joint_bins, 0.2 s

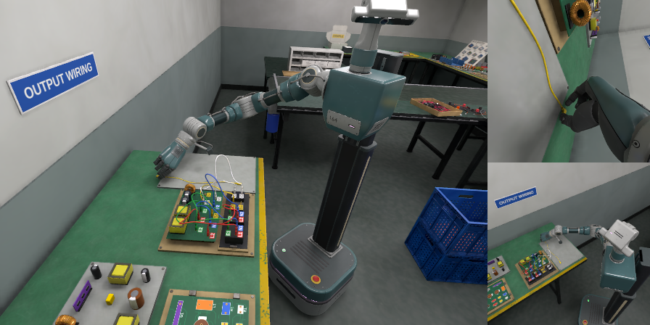R joints 31 54 -32 87 47 -41 -40, 651 -372 823, 46 -44 -77, 69 72 0, 8, tips 15 30 124, 15 63 125, 6 44 74, -10 40 66, -21 39 60. Torso joints 654. Base. Camera 942 457 1425, -55 -64 -54, -78 62 5

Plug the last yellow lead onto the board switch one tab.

128 128 128 128 128 128 128 22 128 128 128 128 128 128 128 128 128 128 128 128 128 128 128 128 128 128 128
